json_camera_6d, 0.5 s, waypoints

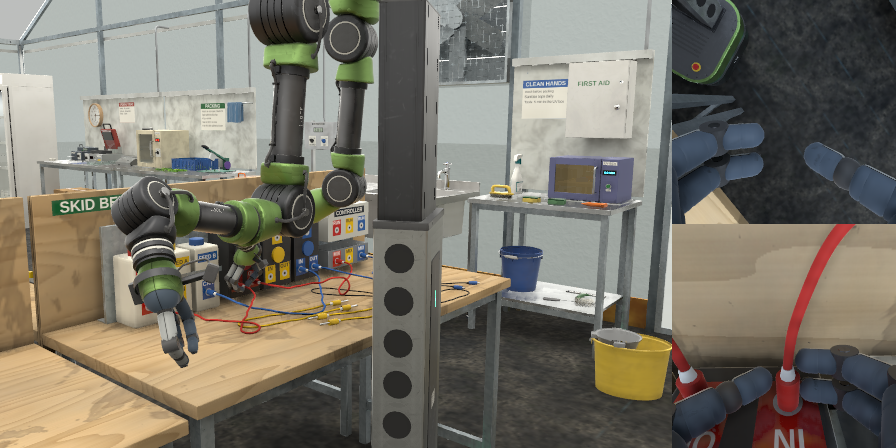R -284 199 1934, -18 93 31, -60 14 -79, 16, tips 0 -17 128, 12 16 130, -12 17 130. L -219 199 927, 26 95 19, 14 16 -98, 27, tips 0 23 130, 12 -22 131, -12 -21 131. Base. Camera 546, 0 -99 -16
{"right": {"position": [-0.284, 0.199, 1.934], "rotation": [0.781, 0.324, -0.533, -0.598, 0.144, -0.788], "gripper": 0.016, "thumb": [0.000, -0.017, 0.128], "index": [0.012, 0.016, 0.130], "middle": [-0.012, 0.017, 0.130]}, "left": {"position": [-0.219, 0.199, 0.927], "rotation": [0.956, -0.279, 0.091, 0.139, 0.158, -0.978], "gripper": 0.027, "thumb": [0.000, 0.023, 0.130], "index": [0.012, -0.022, 0.131], "middle": [-0.012, -0.021, 0.131]}, "base": [0.000, 0.000, 0.000]}

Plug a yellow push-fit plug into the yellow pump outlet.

{"right": {"position": [-0.284, 0.199, 1.934], "rotation": [0.781, 0.326, -0.533, -0.598, 0.143, -0.789], "gripper": 0.028, "thumb": [0.000, -0.023, 0.130], "index": [0.012, 0.022, 0.131], "middle": [-0.012, 0.022, 0.130]}, "left": {"position": [-0.219, 0.199, 0.927], "rotation": [0.956, -0.278, 0.091, 0.139, 0.157, -0.978], "gripper": 0.027, "thumb": [0.000, 0.023, 0.130], "index": [0.012, -0.022, 0.130], "middle": [-0.012, -0.021, 0.131]}, "base": [0.000, 0.000, 0.000]}
